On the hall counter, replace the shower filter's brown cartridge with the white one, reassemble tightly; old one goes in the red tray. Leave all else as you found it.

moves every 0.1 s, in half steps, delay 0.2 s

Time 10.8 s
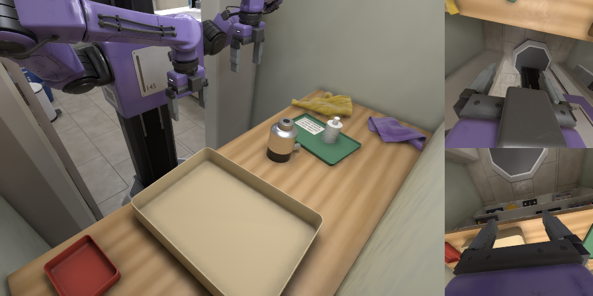C541 R478594401500600500574500568094e414521350 L522575442500600500426500432094e549534520

hold
R500496500 L500496500
R500484500e500484500 L500484500e500484500
R500466500e500466500 L500466500e500466500
R500448500e498450501 L500446500e500448500
R498438501e496446502 L498438501e497444499
R500442500e496448502 L500442500e497446499
R500448500e498450501 L500448500e500450500
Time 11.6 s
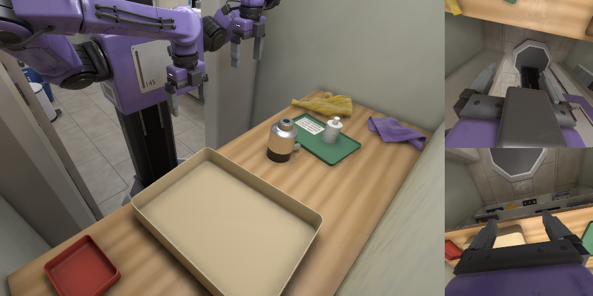C541 R478591401500600500574500568094e414516350 L522571442500600500426500432094e549530520

R500452500e500450500 L500452500e500450500
R500450500e500450500 L500450500e500450500
R500450500e500450500 L500450500e500450500
R500450500e500452500 L500450500e500450500
R500458500e504454498 L500458500e503454501
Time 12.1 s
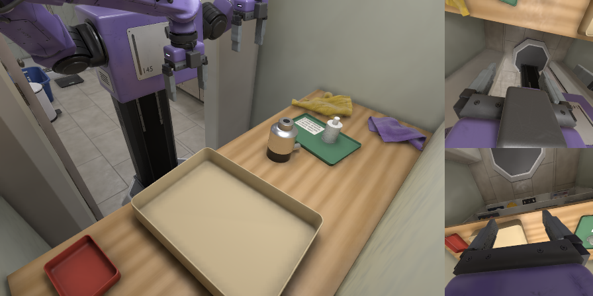C541 R478578401500600500574500568094e414505350 L522559442500600500426500432094e549518520

R500472500e505464497 L500474500e504466500
hold
hold
hold
hold
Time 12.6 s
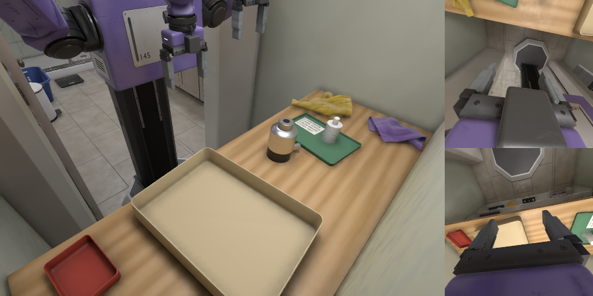C541 R478569401500600500574500568094e415496350 L522550442500600500426500432094e549509520

hold
R502500499499502498500 L499500498500504500500
R511508499499514494500 L505506491500522500500e512510488
R521520497498528487500 L508512481500546500500e520514477
R537532494497548479500 L516522468500580500500e526518466
R549542490497564470500 L522530457500608500500e523512460
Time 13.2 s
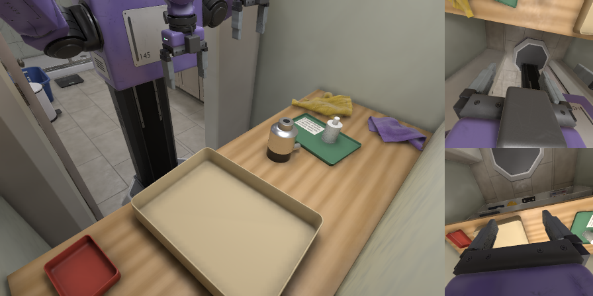C541 R479570401501600500575499566094e415496350 L522550441500600500424500435094e550510520

R557548491499574465500 L525538450500624500500
R562552491504576461500 L527540445500630500500
R565554492507576459500 L528542442500630500500
R566556491511574457500 L530542442498630501500
R565554492514574456500 L530542442498630501500e526534448
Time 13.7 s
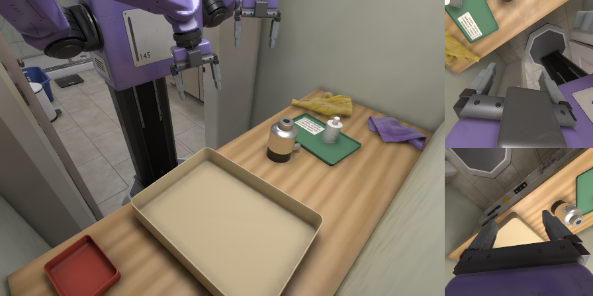C541 R489579399520598493595482526094e419497350 L527557433500600500400500506094e555513511

R565554492519572456500 L528542442498632501500e527544445
R565552492522570454500 L528542442497632499500
R565552492526568452500 L528544442497630499500
R565552492530566451500 L530544442497630499500
R563552492534564451500e547586482 L530542442498630501500e515548447
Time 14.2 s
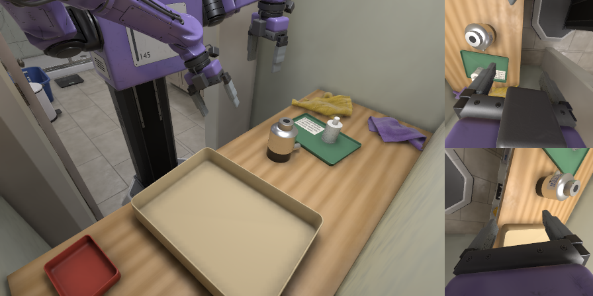C541 R503591397545588486583453470094e429502350 L533566420499600501451499587094e561520498

R565552492536560450500e542600480 L529542440500630500500e515554447
R564552490540558448500e536608483 L529542440499630498500e512558446
R564550490541554447500 L529542440497630499500e506556451
R562550491545552446500 L528542442497630499500e502556453
R560550491548548446500 L529542444498630501500e499560452
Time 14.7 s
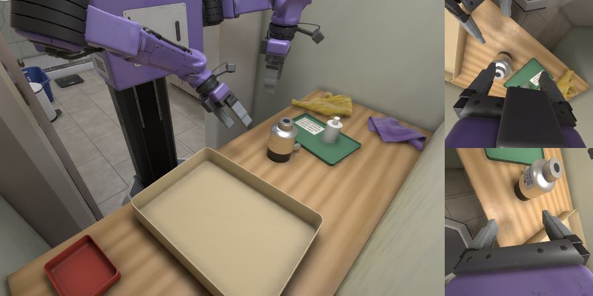C541 R517602395566572479538444427094e440521347 L540575407499600501546499589094e564530486

R560550491549546446500 L528542442497630499500
R557546489553542444500 L527538445498630501500e490562451
R551540491553538444500 L523534451497628499500e488560457
R540532492546530452500 L520526462499610498500e488550466
R528524493536522463500 L513520472499584498500e490536474
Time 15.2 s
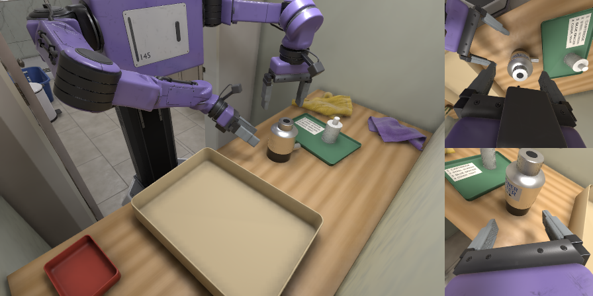C541 R531613394582551474489470405094e443546347 L546585394499600500599501511094e563543475

R515514495521512479500 L508512485499548498500
hold
hold
L500498500500500500500
hold
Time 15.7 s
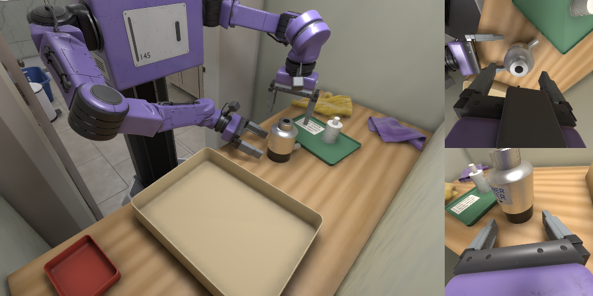C541 R537618392589536472470500405094e441561349 L549589389500600500589500454094e561551470

hold
hold
R515506495 L500518500
R533512491 L500536500498500501500
R553516486 L501560502
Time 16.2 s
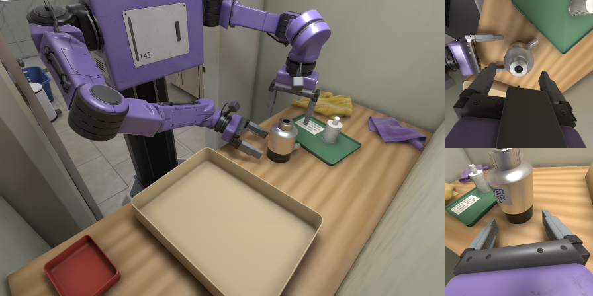C541 R537618392589536472470500405094e441561349 L549589389500600500589500454094e561551470

R560514483502500499500 L501570502e493544508
R556508482 L500568500
R546502485 L497554499
R527500492 L498532501
R512500497500500500460 L498514501500500500460
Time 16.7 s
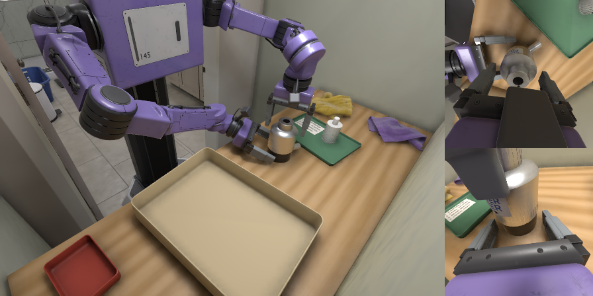C541 R546621390589536472470500405094e445563352 L549599389500600500589500454094e560557471

R503500501500500500460 L501502502500500500460
R500498500499500498460 L500500500500500500460
R500498500499500498490 L500500500500500500490
R500498500498500501490 L500500500500496500490
R500498500498500501490 L500500500500474500490
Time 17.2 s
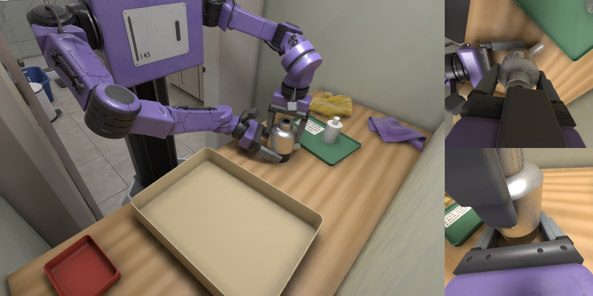C541 R551621388589536472470501405078e446564353 L549605389500600500589500454079e560560472

L500500500500444500500e504490503
R498498501500502500500 L500500500502402499500
L498498501502372499500e505480502
L498498501502356499500
R499498498 L498498501499352498500e505476502
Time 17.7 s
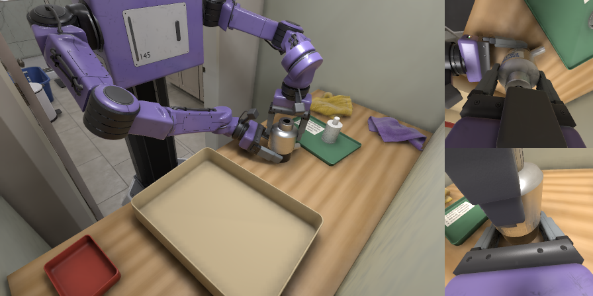C541 R551621388590535473472500404078e446564353 L549605389499600500598500479079e560558472

L500498500499356498500
L498498501501356497500e504474500
L500498500502356499500
L498498501502354499500e503474496
L498498501500354500500
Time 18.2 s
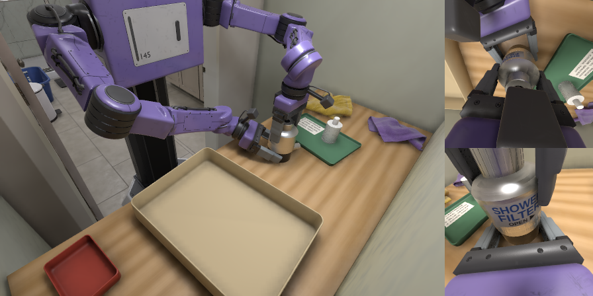C541 R551621388589535472470500405077e446564353 L549604389500600500572500569078e561552472

L498500501500354500500e503476501
R500498500 L498498501500356500500
L498498501502356499500e501474497
L498498501500356500500
L498498501500356500500e501472497
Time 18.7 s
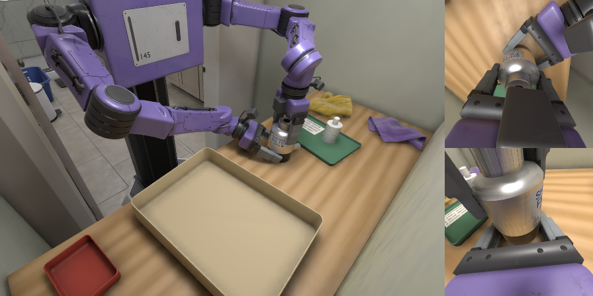C541 R551621388589535472470500405077e446564353 L549604389500600500460500592078e562546472

L498498501500356500500
L498498501500356500500e499472498
L498498501500354500500
L498498501500354500500e497474495
L498498501500354500500
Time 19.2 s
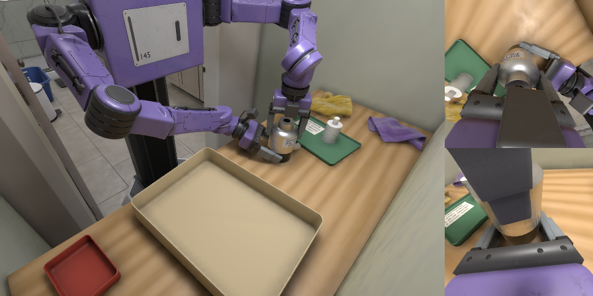C541 R551621388589535472470500405077e446564353 L549604389500600500400500507078e562539471

L498498501500356500500e496472497
L498498501500356500500
L498498501500356500500e496474495
L498498501500356500500
L498498501500358500500e494470496
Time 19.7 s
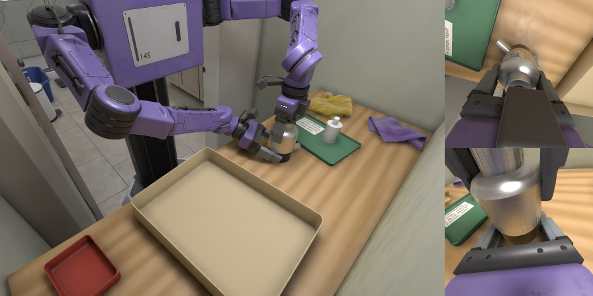C541 R551621388589535472470500405077e446564353 L549604389500600500449500414078e561532470

L498500501500376500500
L498500501500402500500e494476496
L500500500500442500500
L500500500500478500510
L500500500499520498509
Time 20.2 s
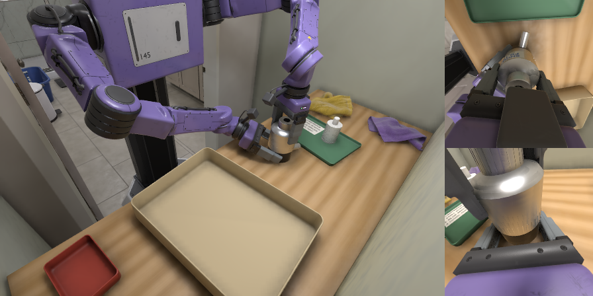C541 R551621388589535472470500405077e446564353 L549604389499600500544500410078e560525469

L500498500499556498500e505516506
L498498501500592500500
L498498501500620500500e509532509
L500500500500636500500e508534507
L500500500500642500500
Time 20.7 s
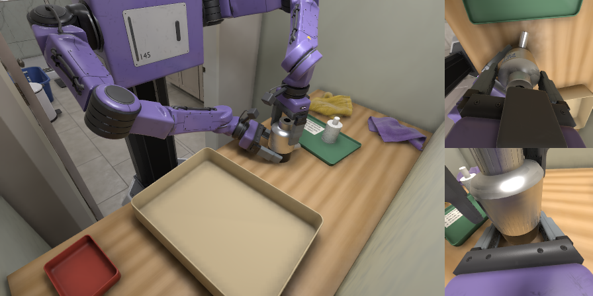C541 R551621388589535472470500405077e446564353 L549604389500600500529500404087e560526469

L500500500500642500500e506538504
L500500500500642500500
L498500501500642500500e505538506
L500500500500642500500
L498500501500642500500e503530505
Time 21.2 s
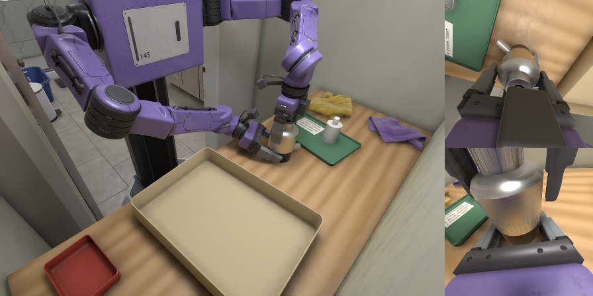C541 R551621388589535472470500405077e446564353 L549604389500600500439500421087e562534470

L500500500500642500500
Re500502500 L498500501500642500500e502532504
L500498500500642500500
L500498500500642500500e500534504
L500500500500642500500
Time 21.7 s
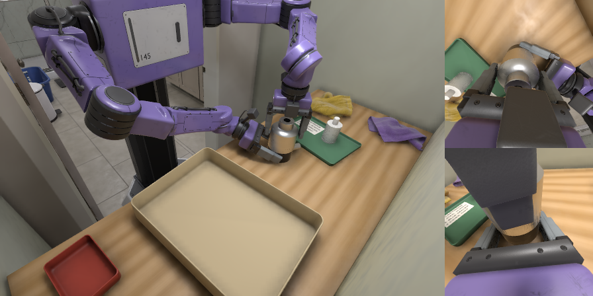C541 R551621388589535472470500405077e446564353 L549604389500600500404500527087e562540471

L500500500500642500500e498534501
L498500501500642500500
L498500501500642500500e497532499
L497498499498642501500
L500500500500642500500e496530502
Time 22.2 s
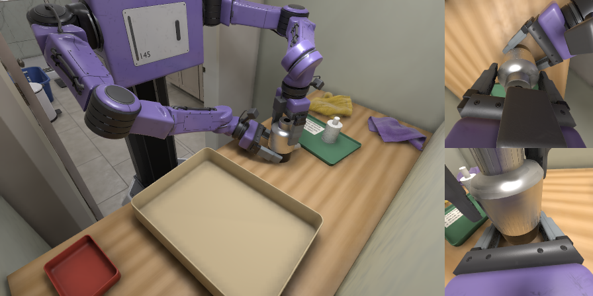C541 R551621388589535472470500405077e446564353 L549604389500600500478500598087e562547471

L500500500500638500500
L500500500500620500500e496526500
L498500501498596501500
L500500500498558501500
L500500500500528500500
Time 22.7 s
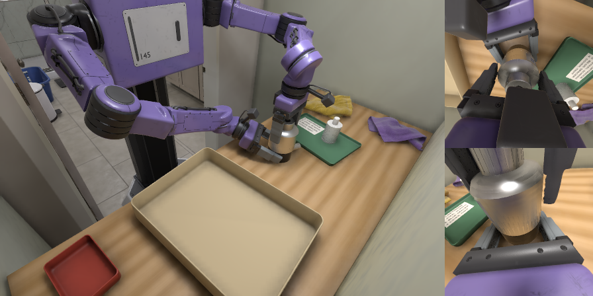C541 R551621388589535472470500405077e446564353 L549604389500600500574500568087e561552472

hold
hold
hold
hold
hold
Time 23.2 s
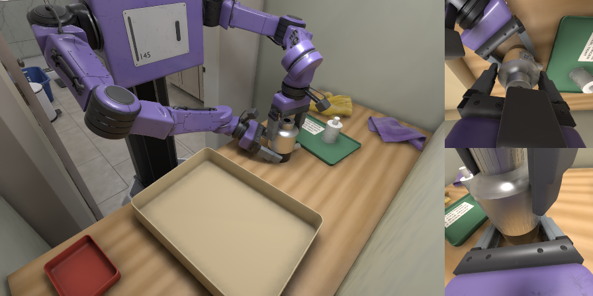C541 R551621388589535472470500405077e446564353 L549604389500600500589500546087e561554472

hold
R498496501
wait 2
L498498501500474500460
L498498501500444500460e502490499
L498498501500404500460
L498498501499380498490e504482503
L498498501499364498490
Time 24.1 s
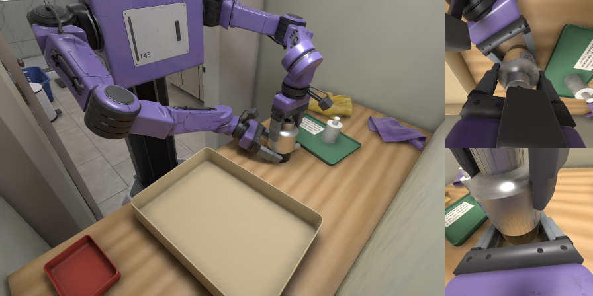C541 R551621388589536472470500405077e446564353 L549604389500600500578500563079e561553472

L498498501500358500490e504476503
L500498500500356500500
L500498500500358500500e503472501
L500498500499358498500e502474499
L498498501499358498500
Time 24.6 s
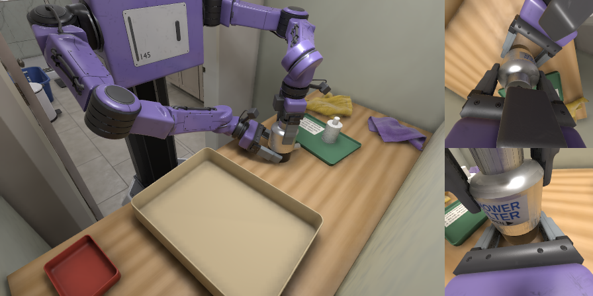C541 R551621388589535472470500405077e446564353 L549604389500600500486500599079e562548472

L498498501499358498500e501472497
L498498501499358498500
L498498501499358498500e500474500
L500496500499358498500
L500498500499358498500e498474496
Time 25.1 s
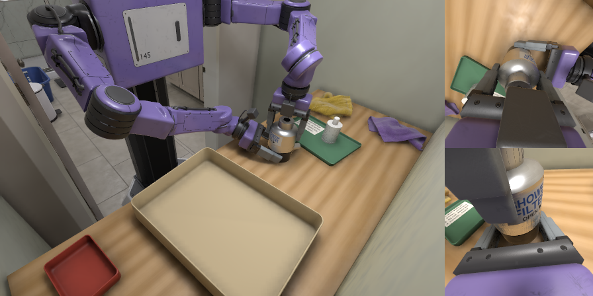C541 R551621388589535472470500405077e446564353 L549604389500600500406499535079e562541471

L500498500499358498500
L498498501499356498500e497470499
L498498501499356498500e496470497
L498498501502358499500
L498498501502358499500e494470492
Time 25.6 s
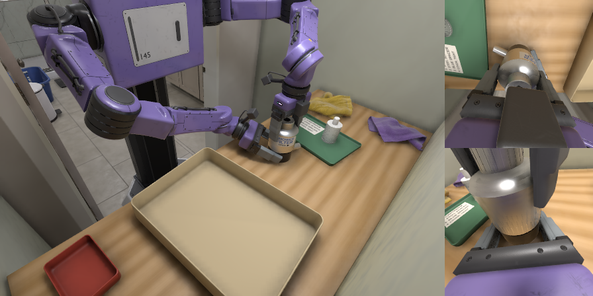C541 R551621388590535472470500405077e446564353 L549604389499600500425500433079e562534470

L500498500502358499500
L498498501501362497500e493470494
L499498503501380497500
L499498503499404498500
L498498501500442500500
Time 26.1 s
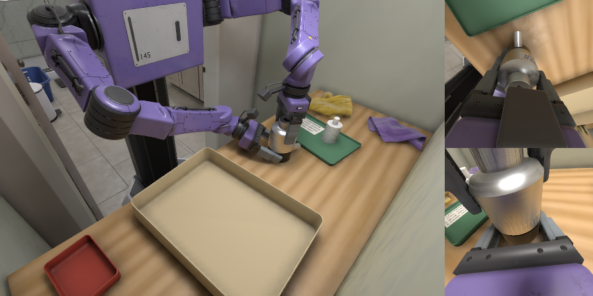C541 R551621388589535472470501405077e446564353 L549604389499600500513500401079e560527469

L498498501500476500510
L498498501502520499509e503510501
R500498500 L498498501499554498500
L500500500500594500500e508528507
L500500500500620500500
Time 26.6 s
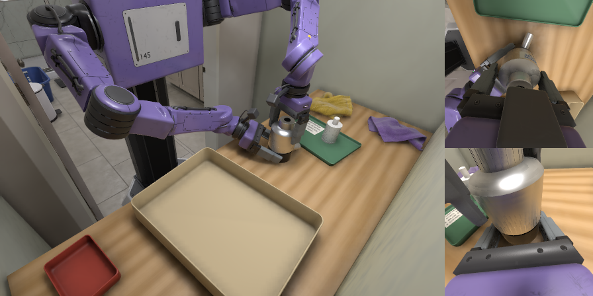C541 R551621388589536472470500405077e446564353 L549603389499600500551500414088e560524469

L500500500500636500500e508534507
L500498500500640500500
L498498501500642500500e507540506
L498500501500642500500
L498500501500642500500e504534505
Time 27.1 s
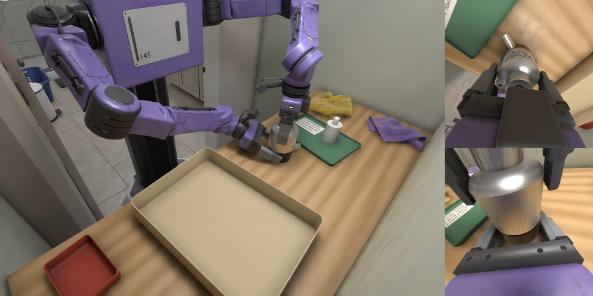C541 R551621388589536472470500405077e446564353 L549603389500600500458500409088e561530470

L500500500498642501500
L500500500500642500500e503532507
L500500500500642500500
Re500500500 L498498501500642500500e502534504
L498498501500642500500
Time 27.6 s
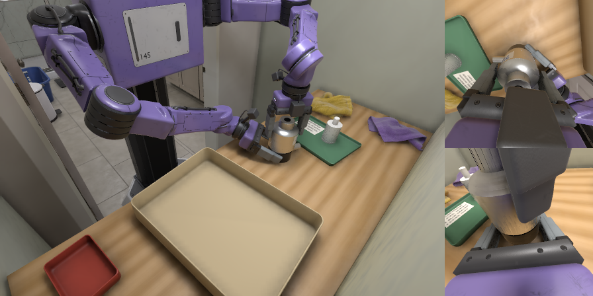C541 R551621388589536472470500405077e446564353 L549603389500600500401500484088e562537471

L498500501500642500500e501530506
L500500500500642500500
L498500501498644501500e499532503
L500498500498644501500
L498500501498642501500e498534505
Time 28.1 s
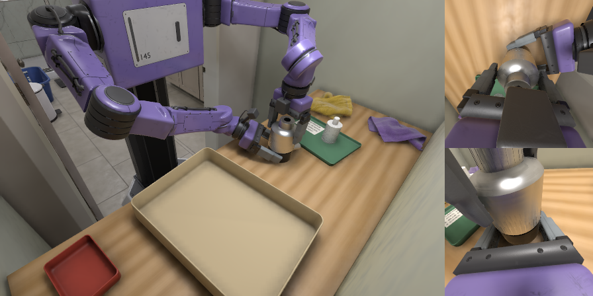C541 R551621388589535472470500405077e446564353 L549603389500600500439500579088e562544471

L498500501499642498500
L498500501499642498500e496532502
L500498500499638498500
L500498500500620500500e496528500
L500498500500596500500
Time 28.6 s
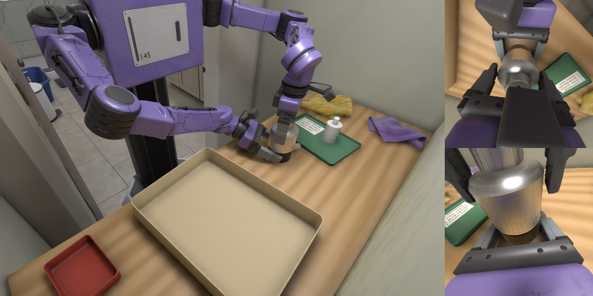C541 R551621388589536472470500405077e446564353 L549603389500600500552500586088e562550472

L498500501500558500500
L498500501500522500460
L498500501500480500460
L498500501500444500490e502490499
L498500501500406500490
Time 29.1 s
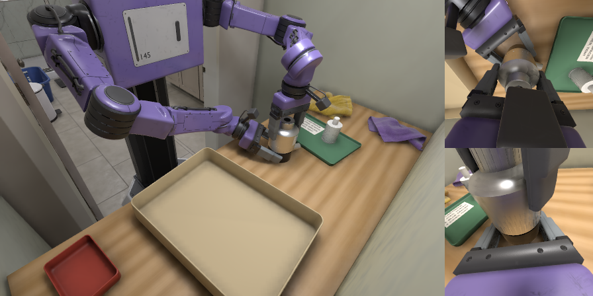C541 R551621388589536472470500405077e446564353 L549603389500600500588500547079e561554472

L498498501500380500490e504480503
R500496500500500500500 L498498501500364500500
L498498501500358500500e503478501
L498498501500358500500
L498500501500358500500e502478499
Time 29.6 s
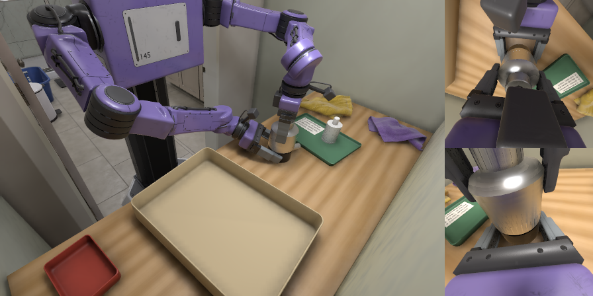C541 R551621388589536472470500405077e446564353 L549603389500600500529500596079e562550472

L498498501500358500500
L498498501500358500500e501474497
R498496501 L498498501500358500500
L498500501500358500500e502476499
L498498501499358498500
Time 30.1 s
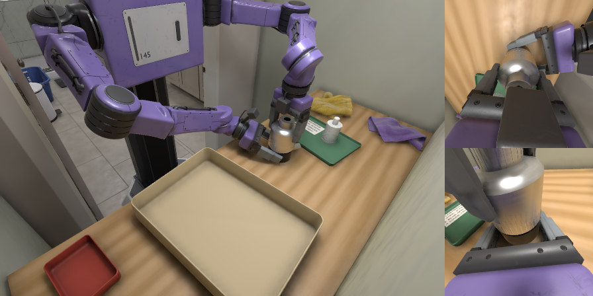C541 R551621388589535472470500405077e446564353 L549603389500600501429499571079e562543471

L498498501499358498500e499474498
L498498501499358498500
L498500501499358498500e498470501
L500500500499358498500e497470499
L500500500499358498500
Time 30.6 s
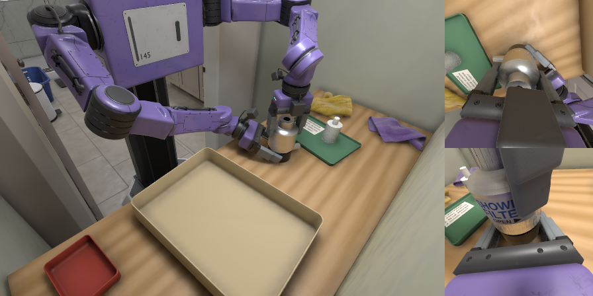C541 R551621388589535472470500405077e446564353 L549603389499600500404499471079e562537471

L500498500501356497500e496472495
R500496500 L498498501501356497500
L498500501500358500500e494468496
L498500501500362500500e492466493
L498500501500380500500
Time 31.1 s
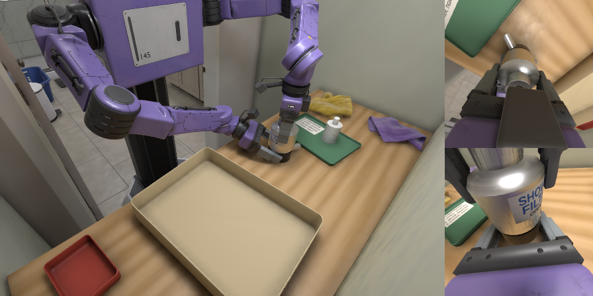C541 R551621388589536472470500405077e446564353 L549603389500600500481500402079e561530470

L498498501500404500500
L498490501500442500500e496484500
L498482501
hold
L500488500
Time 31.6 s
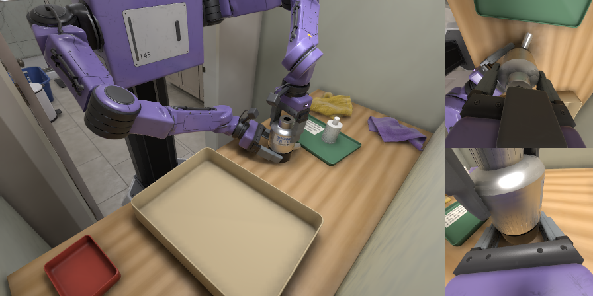C541 R551621388589536472470500405077e446564353 L549602389500600500553500415079e559523469

L500496500500500500500
hold
hold
L498470501500504500500
L498442501500510500500
L499414494500518500500e494468510
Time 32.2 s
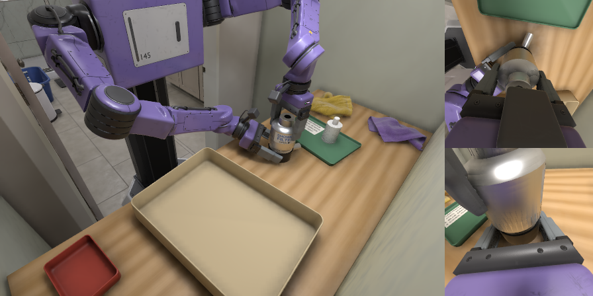C541 R551621388589536472470500405077e446564353 L549601389500600500554500416079e559523469

L498410486500524500500e491472495
L497430455500528500500e486486465
L495462425500530500500e476500430
L494510399500528500500e469524406
L493548392499528498500e465546397
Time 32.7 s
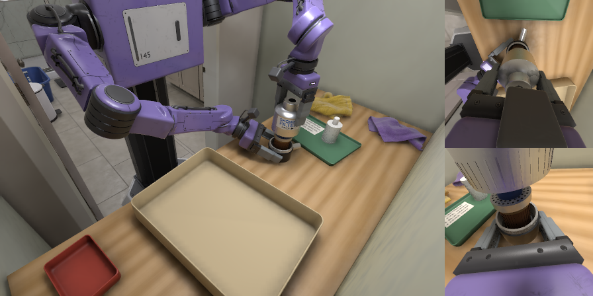C541 R551621388589536472470500405077e446564353 L549585386500600500542500409079e558518469

L495584405499528498500e466564405
L495604425497528499500e470572423
L496614449497528499500e477572447
L496612469497528499500e483568464
L498592486499524498500e489558476
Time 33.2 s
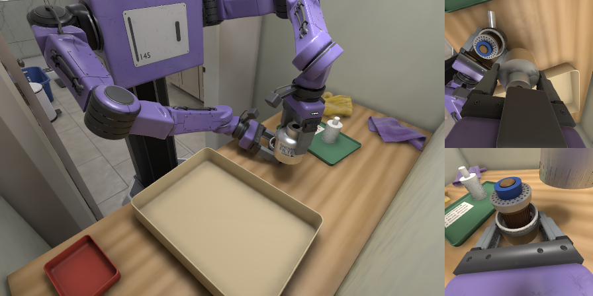C541 R551621388589536472470500405077e446564353 L548596365499600501522501402079e550527448

L500566496499518498500
L500536500
L501514502498504501500
hold
hold
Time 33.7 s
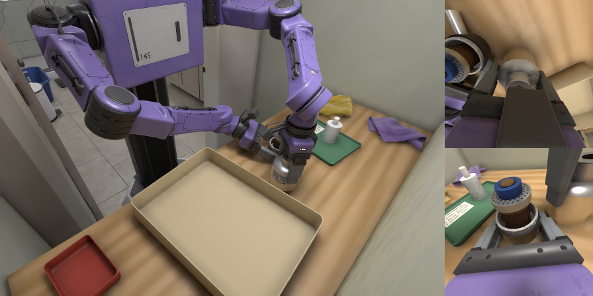C541 R551621388589536472470500405077e446564353 L548614361500600500505500400079e548539442

hold
L498502501502500499513
hold
hold
hold
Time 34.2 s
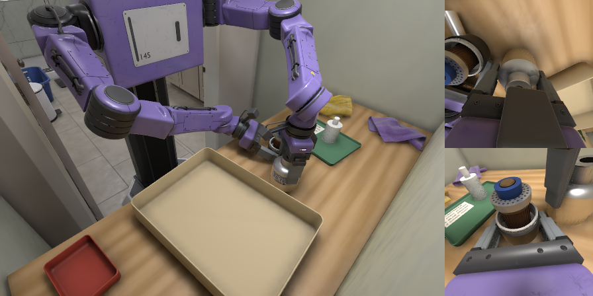C541 R551621388589536472470500405077e446564353 L548614361500600500505500400079e548539443

hold
hold
hold
hold
L500494500
L500476500
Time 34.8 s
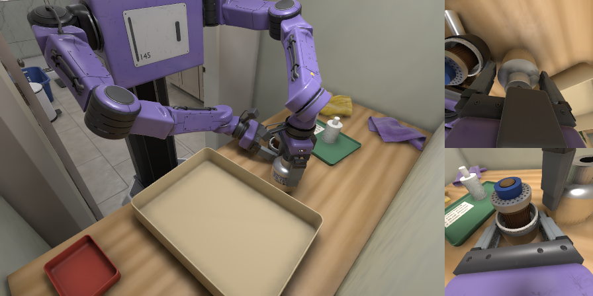C541 R551621388589536472470500405077e446564353 L548615361500600500505500400092e548539442

L499450503
L500422513
L501404530500500500477e522448538
L501410559
L503428587
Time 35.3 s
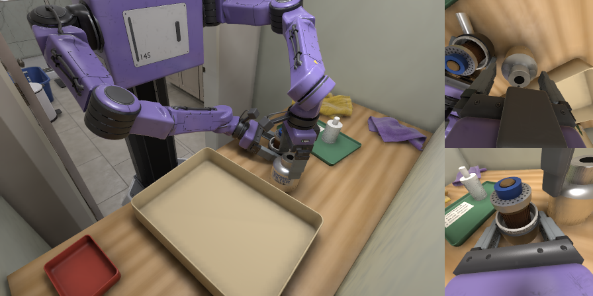C541 R551621388589536472470500405077e446564353 L548608362500600500505500400092e548535444

L504460607
L505484613e544480607
L503508596
L503518572
L499518540
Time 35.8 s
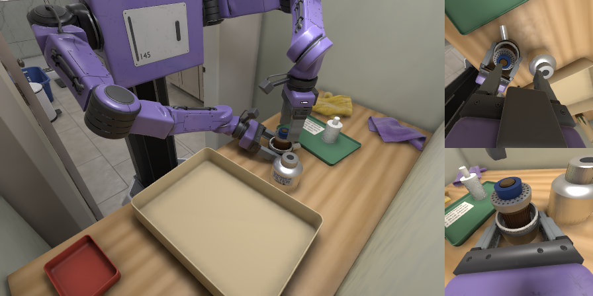C541 R551621388589536472470500405077e446564353 L549594382500600500505500400069e557525462

hold
hold
hold
hold
hold
